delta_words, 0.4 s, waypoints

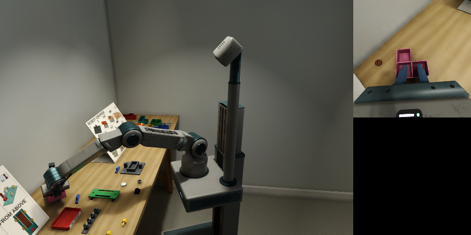R -610 738 943, -39 76 52, 81 1 59, 26. Base. Camera 771, -1 35 93, 100 2 0

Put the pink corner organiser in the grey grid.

R right 0 tipaway 0 close 26 B500500500
